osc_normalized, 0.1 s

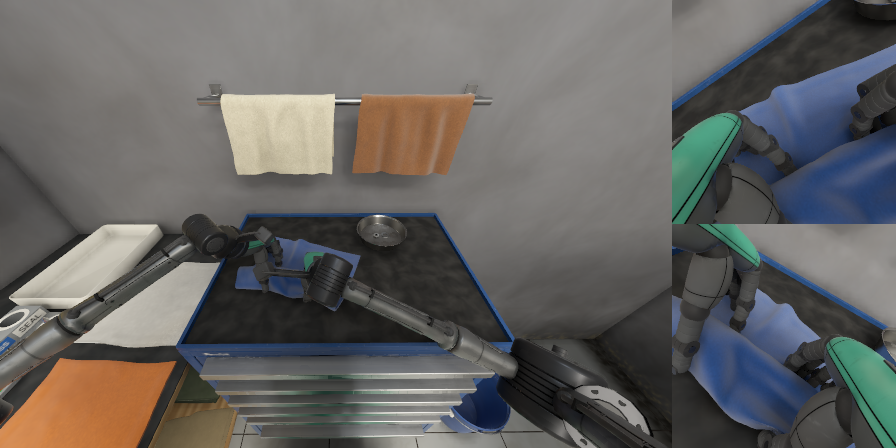R 437 67 131, 10 22 -97, 99 2 10, 58, tips 15 16 124, 21 87 125, 4 90 125, -13 87 122, -27 88 109. L 488 158 129, -9 -21 -97, -98 18 5, 77, tips 15 12 123, 21 -54 125, 5 -105 125, -12 -105 122, -28 -104 102. Base. Head 0 36. Camera 100 0 579, 79 0 -61, 0 -100 0

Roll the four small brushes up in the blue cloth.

[-0.012, 0.006, 0.000, 0.001, -0.008, -0.001, -0.12, 0.000, 0.000, 0.000, 0.000, 0.000, 0.000, 0.000, 0.000, 0.000, 0.000, 0.000, 0.000, 0.000, 0.000, 0.000, 0.000, 0.000, 0.000, 0.000, 0.000, 0.000, -0.58, 0.000, 0.000, 0.000, 0.000, 0.000, 0.000, 0.000, 0.000, 0.000, 0.000, 0.000, 0.000, 0.000, 0.000, 0.000, 0.000, 0.000, 0.000, 0.000, 0.000]
